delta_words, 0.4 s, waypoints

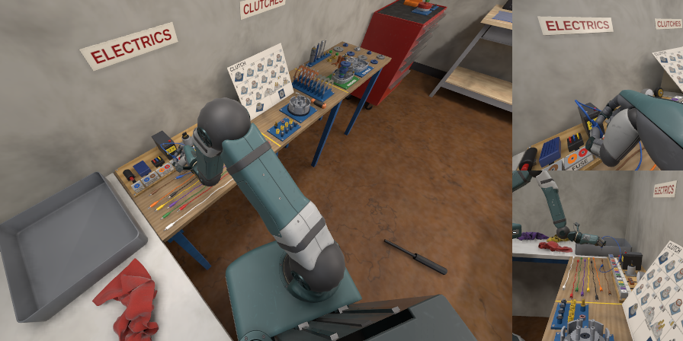R -343 646 532, -85 50 13, 3 -21 98, 1, tips 19 35 107, 18 57 108, 6 45 63. Base. Camera 1629, 0 81 59, 100 0 0

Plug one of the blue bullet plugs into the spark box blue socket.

R left 99 down 16 near 55 tipnear 8 ccw 6 tipleft 13 close 1t502521486i505480486m500500500 B500500500
